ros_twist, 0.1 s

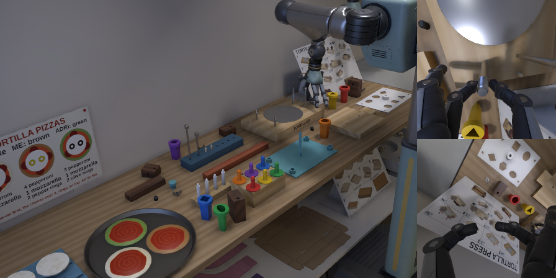R 474 -354 321, 0 0 -100, -64 77 0, 28, tips 0 -24 129, 23 102 129, 0 22 131, -23 103 129. L 452 -8 77, 5 9 -99, 97 -25 2, 3, tips 0 13 144, 23 -78 145, 0 -8 146, -23 -89 140. Base. Camera -747 1620 949, 68 -56 -47, -66 -75 -8

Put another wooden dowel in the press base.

right_twist: {linear: {x: 0.000, y: 0.000, z: 0.000}, angular: {x: 0.00, y: 0.00, z: 0.00}}
right_gripper: {position: 0.029}
right_thumb: {thumb_x: 0.000, thumb_y: 0.000, thumb_z: 0.000}
right_index: {index_x: 0.000, index_y: 0.000, index_z: 0.000}
right_middle: {middle_x: 0.000, middle_y: 0.000, middle_z: 0.000}
right_ring: {ring_x: 0.000, ring_y: 0.000, ring_z: 0.000}
left_twist: {linear: {x: 0.000, y: -0.010, z: -0.009}, angular: {x: -0.04, y: 0.01, z: 0.00}}
left_gripper: {position: 0.000}
left_thumb: {thumb_x: 0.000, thumb_y: 0.000, thumb_z: 0.000}
left_index: {index_x: 0.000, index_y: 0.000, index_z: 0.000}
left_middle: {middle_x: 0.000, middle_y: 0.000, middle_z: 0.000}
left_ring: {ring_x: 0.000, ring_y: 0.000, ring_z: 0.000}
cmd_vel: {linear: {x: 0.000, y: 0.000}, angular: {z: 0.00}}
